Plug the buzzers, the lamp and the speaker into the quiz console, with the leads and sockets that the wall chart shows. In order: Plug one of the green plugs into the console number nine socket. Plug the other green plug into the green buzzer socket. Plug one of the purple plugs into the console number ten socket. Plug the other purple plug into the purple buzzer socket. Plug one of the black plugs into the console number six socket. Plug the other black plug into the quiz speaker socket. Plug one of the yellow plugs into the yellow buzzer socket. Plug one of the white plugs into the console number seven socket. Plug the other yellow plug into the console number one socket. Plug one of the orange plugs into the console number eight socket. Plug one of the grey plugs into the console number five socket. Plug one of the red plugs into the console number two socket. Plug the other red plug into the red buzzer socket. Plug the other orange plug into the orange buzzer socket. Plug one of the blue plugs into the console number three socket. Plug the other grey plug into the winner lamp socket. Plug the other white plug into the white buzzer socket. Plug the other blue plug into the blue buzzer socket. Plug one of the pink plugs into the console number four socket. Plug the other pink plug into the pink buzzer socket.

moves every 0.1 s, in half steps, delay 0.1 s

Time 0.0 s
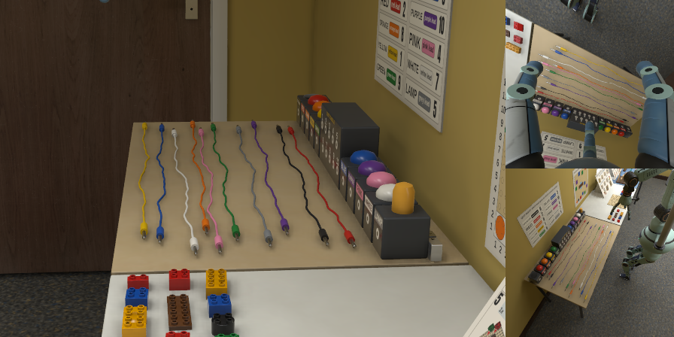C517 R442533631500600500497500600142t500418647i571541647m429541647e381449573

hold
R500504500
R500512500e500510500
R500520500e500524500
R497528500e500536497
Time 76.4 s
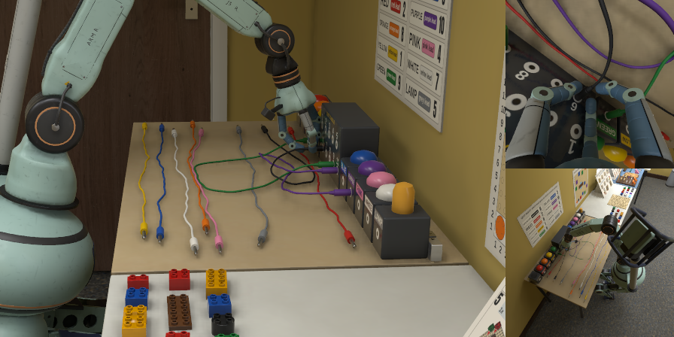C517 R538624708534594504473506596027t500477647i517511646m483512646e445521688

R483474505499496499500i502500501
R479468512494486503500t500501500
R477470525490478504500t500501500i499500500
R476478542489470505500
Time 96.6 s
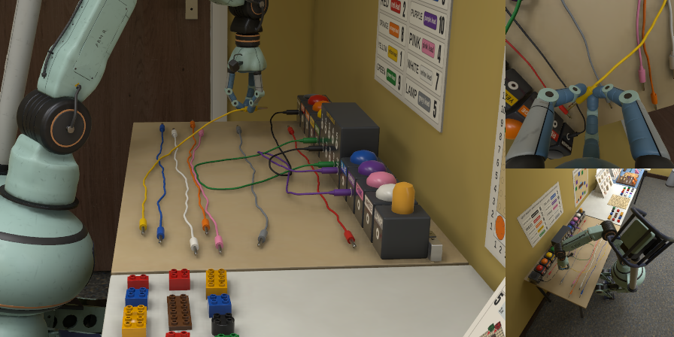C517 R504614754500600500439500580007t500486646i508509644m496508642e443523699

R572532462499536499500t500523487i479484483m516485486
R567536475500532500500t500525484i476482479m519483482
R556532483500526500500t500525485i477483480m518484483
R541524491t500522488i480484484m515486487
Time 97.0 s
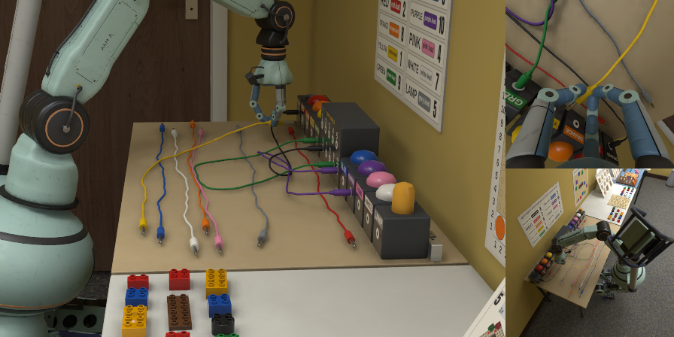C517 R519620745499600500462499593007t500486646i508508644m496508642e452528700

R528518495499504499500t500521488i480485484m514486487
R513510499
hold
hold
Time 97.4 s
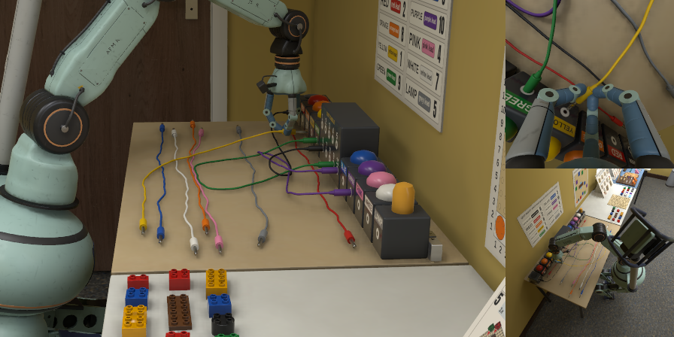C517 R526624744499600500468500595008t500486646i508509644m496508642e457532702

hold
R506502500501500499500
R513502502502500496500
R517502503
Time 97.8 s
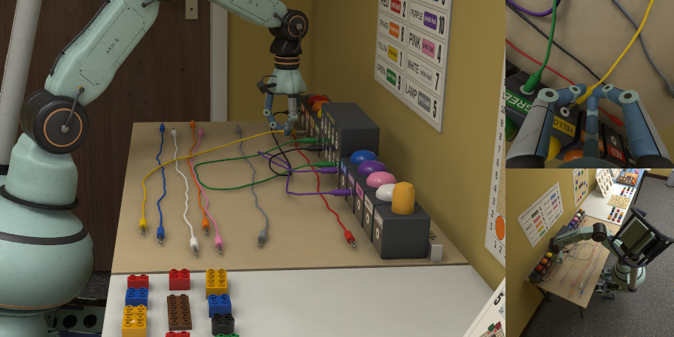C517 R526624744500600500468500595008t500486646i508509644m496508642e456532702

R516500502
R511500500
hold
hold
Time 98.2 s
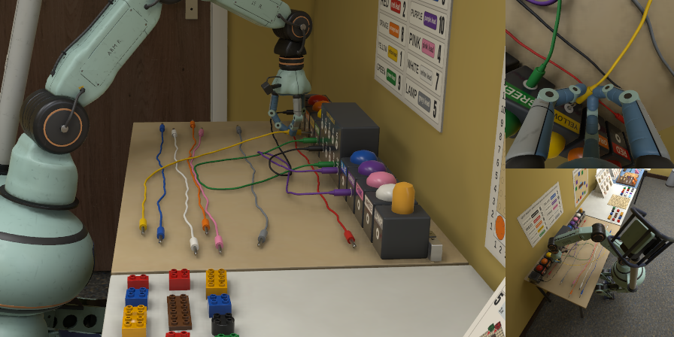C517 R529624744501600500468500595008t500486646i508509644m496508642e458533702

hold
R508500500
R516500502
R518500502
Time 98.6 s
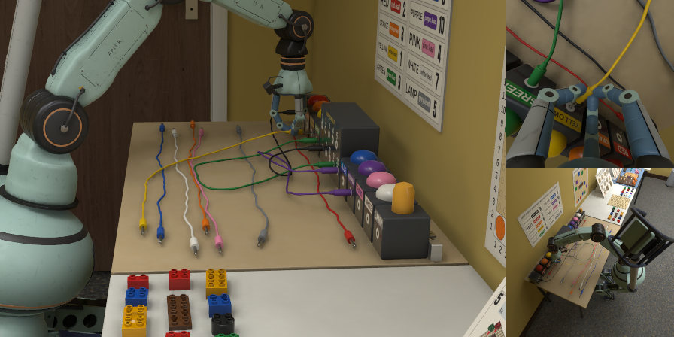C517 R530624744501600500468500595008t500486646i508509644m496508642e459534702

R518500502t500523487i479484483m516485486
R520500500502500487500t500526484i475482479m518483483
R517500500502498476500t500528482i472480475m521482479
R516498502503498472500t500529480i470479472m521480477
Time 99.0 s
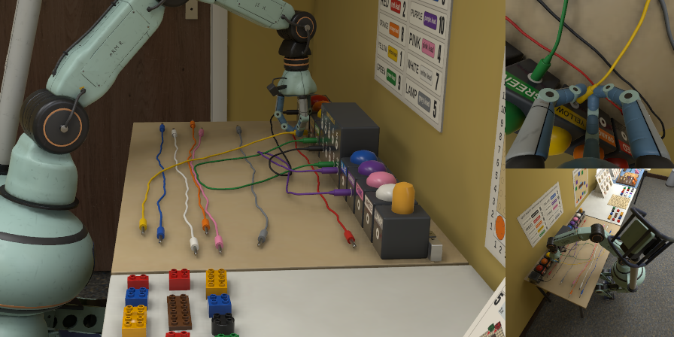C517 R533625744506600501468501595008t500486646i509509644m497508642e460535703

R520498503503500472500
R518498502502500473500m521480478
R514496503503500477500i471479474
R506496503503500486500
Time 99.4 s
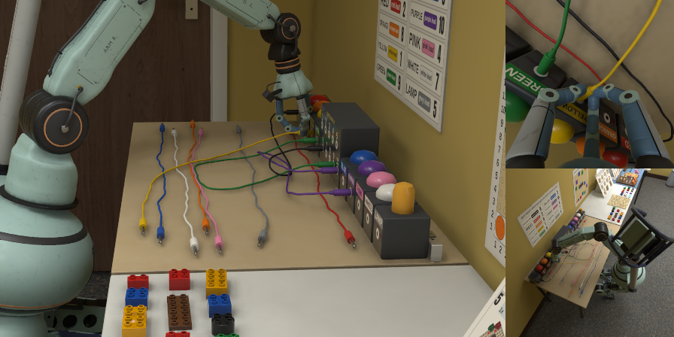C517 R535625745522597502468505595007t500486645i509509644m498509642e454530701

R499496501
R497498500t500529481m522480477
hold
R500498500499500499500
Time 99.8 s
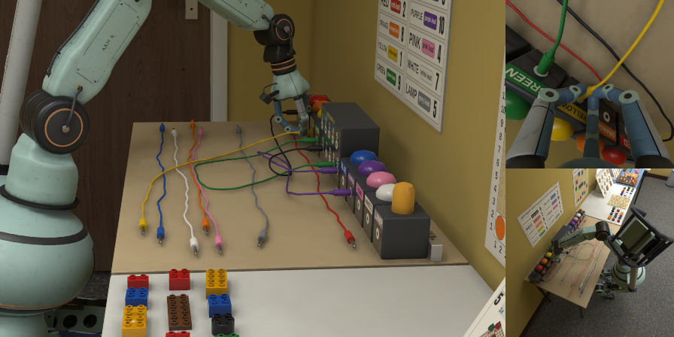C517 R535625745528596503469506595007t500486646i508509644m498508642e452528700

hold
hold
R499498501500500497500
R496498501502500496500t500521487i479484483m515485485
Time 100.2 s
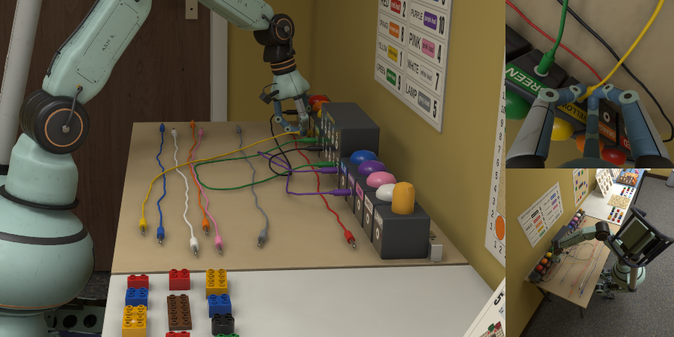C517 R535625745528596503469506595007t500486646i508509644m498508642e452528700

R496498501500498494500t500504496i497494496m498497498
R494498503500498492500t500492501i511502503m485505504
R493498504500500492500t500490501i513504503m483506504
R491498503500500492500t500491501i515505504m485505505
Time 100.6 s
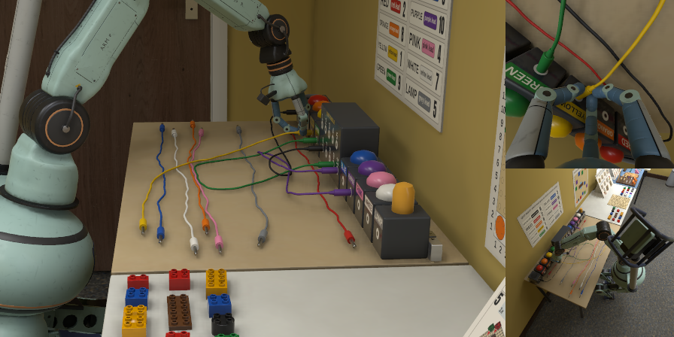C517 R535625745532595503469507595010t500483646i509508643m494507642e450527700

R487488501t500495501i509504502
R480474500499498499500t500499500i502501501
R469468502496488501500t500501500i499500500
R460470505491478505500
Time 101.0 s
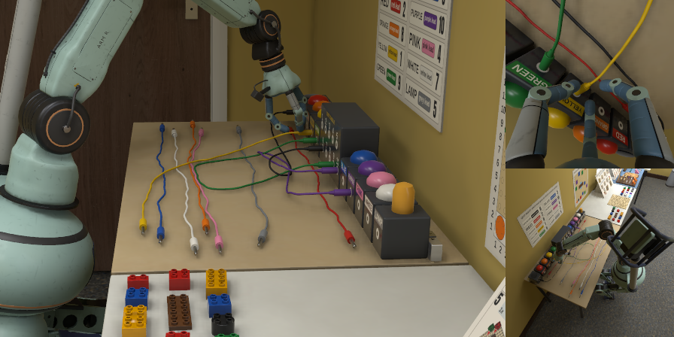C517 R531621745535593503467509594034t500475647i522512647m480512647e447524698

R449478507489472508500t500501500
R442484511489468508500
R437492516489464508500
R437500516489464508500
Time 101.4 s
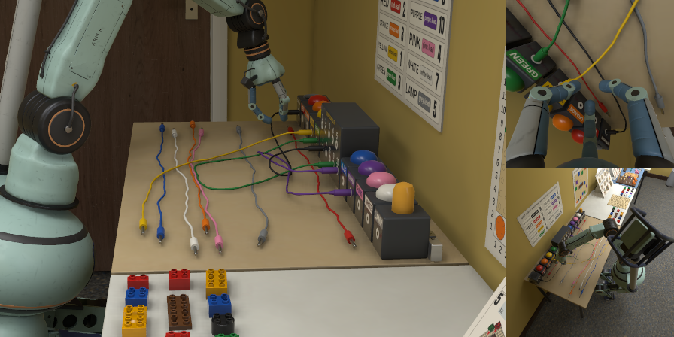C517 R519616747530595503447514583032t500476647i521512647m479512647e441520695

R437504516489466508500
R436506517489466508500
R436506517491466508500
R439506517491466508500
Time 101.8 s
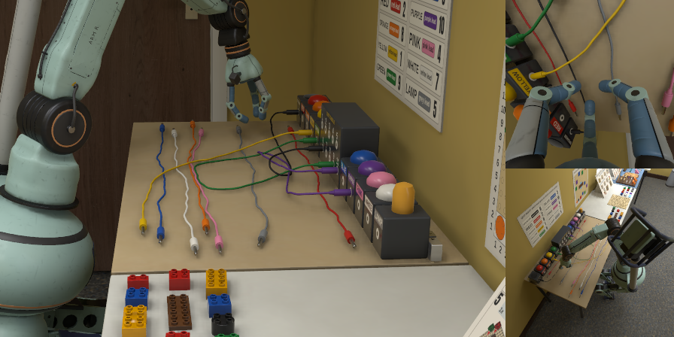C517 R507617750525597502428517568032t500476647i521512647m479512647e436518694

R436506517491464508500
R437504516491464508500
R437504516493466510500
R436506517493464510500
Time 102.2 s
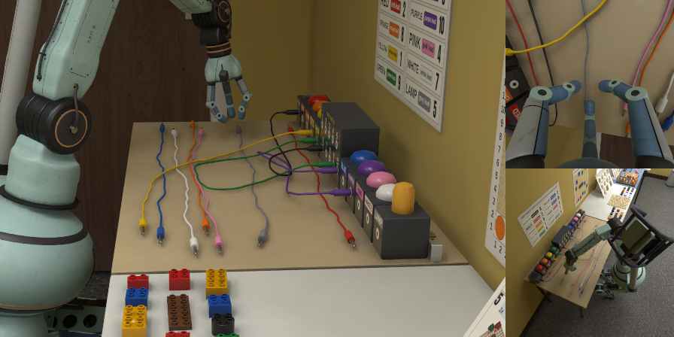C517 R491618754519598501411517542032t500476647i521512647m479512647e433517693

R436506517493464510500
R437506516494464508500
R439506517494464508500
R439506517496464510500
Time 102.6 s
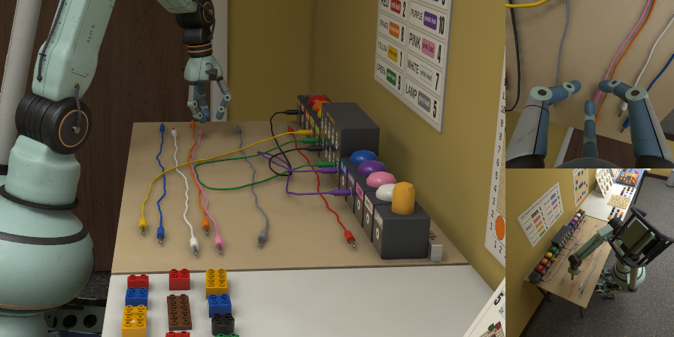C517 R477620758513599501402513516032t500476647i521512647m479512647e431516692

R437506516496464510500
R437504516497466508500
R445504514497470508500
R456506512498474507500
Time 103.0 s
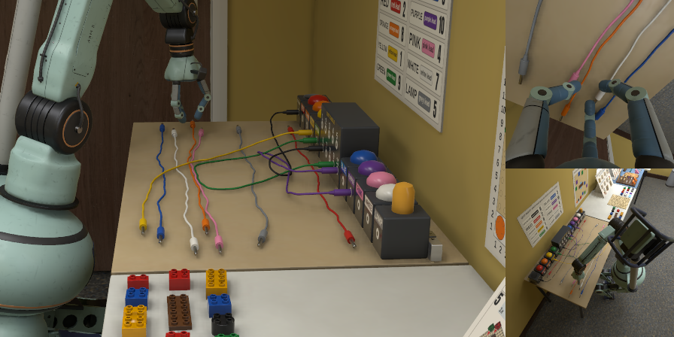C517 R464621761507600500401507489032t500476647i521512647m479512647e429515692

R469504508500482506500
R480502505498488504500
R491500503
hold
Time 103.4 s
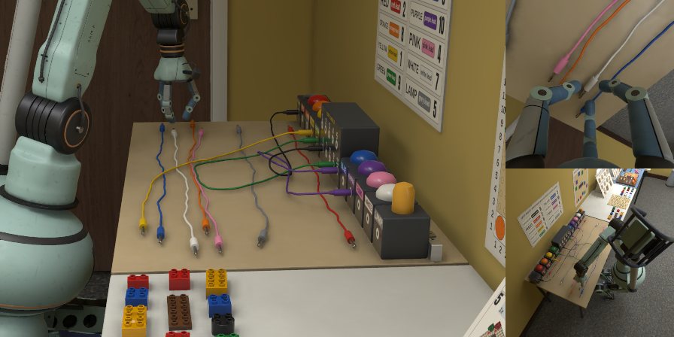C517 R457621763504600499403503477032t500476647i521512647m479512647e429515693

hold
R497510497
R493520496
R492530497
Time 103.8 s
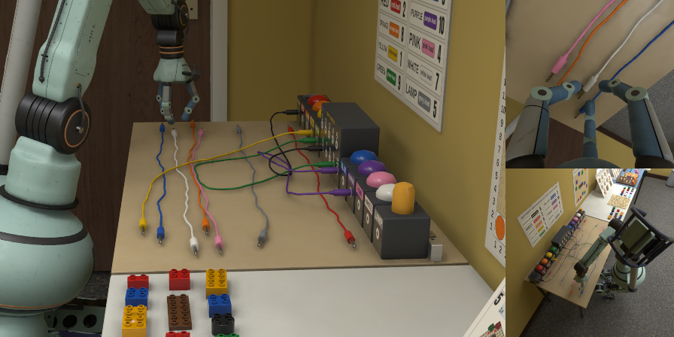C517 R457623762503600499403503477032t500476647i521512647m479512647e429516693

R492536497
R494534497
R497530497
R500520500
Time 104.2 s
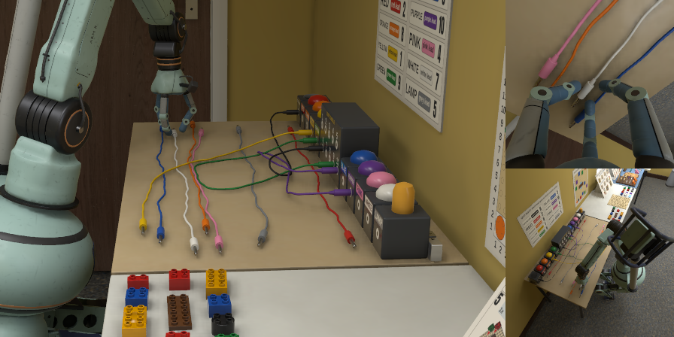C517 R455630762503600499403503477032t500476647i521512647m479512647e430517696

R500512500
R500508500
Rm499499500
R501508499500500500500i499500500
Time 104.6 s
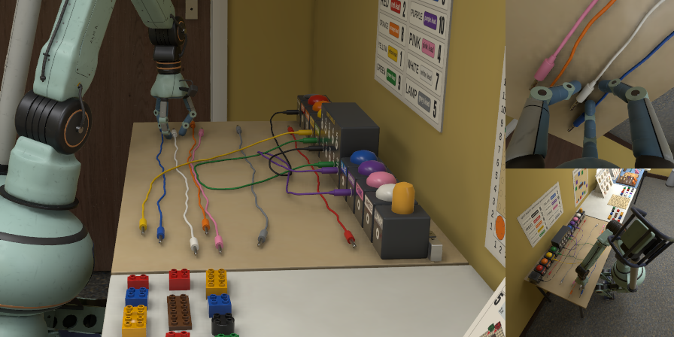C517 R455631762503600500403503477031t500476647i521512647m480512646e431517697

hold
Rm499499501
Rt500505500i496498500m503498501
hold
Rt500505500i496498500
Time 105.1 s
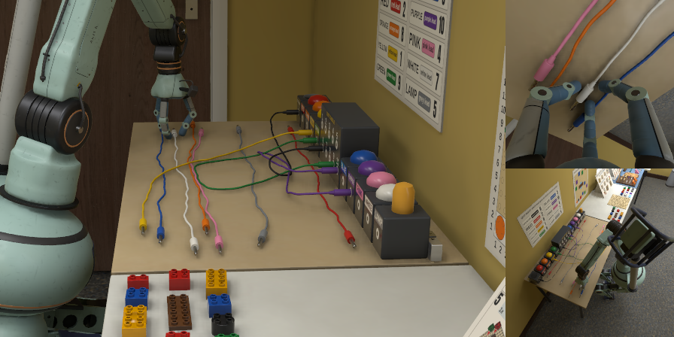C517 R455632762503600500403503477031t500477647i520512646m480512646e431517697

Rt500505500i496498501m503498501
R501506499t500505500i497498501m503498501
Rt500505500i496498501m503498501
Rt500501500i495497500m504497500
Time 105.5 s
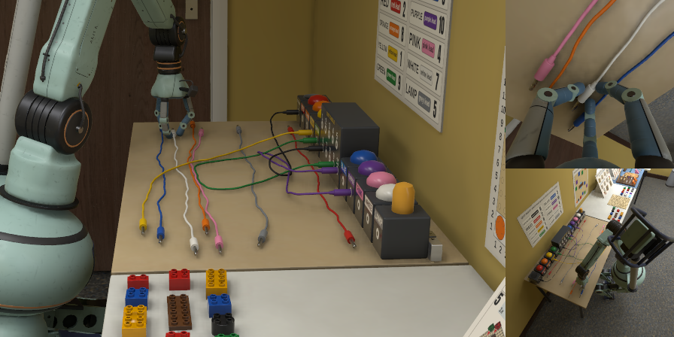C517 R455632762503600500403503477021t500483647i516510647m483510646e431517697

Rt500506497i493495496m506496497
Rt500518490i479487486m520488487
Rt500528482i469481474m530482475
Rt500531479i467479470m530480473
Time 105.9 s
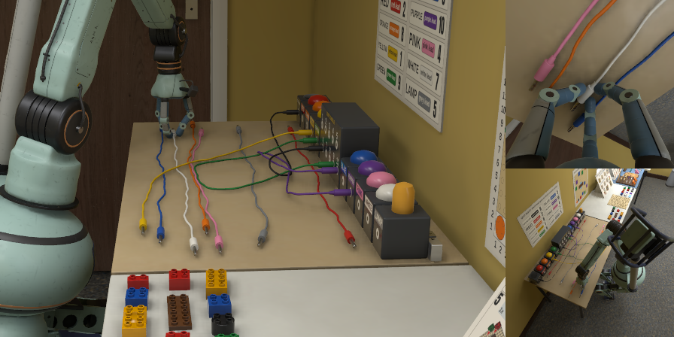C517 R455632762503600500403503477013t500485646i512508646m488508645e431517697

Ri471478473m522481480
Ri474478474m520480481
Rt500529481i475477475
hold
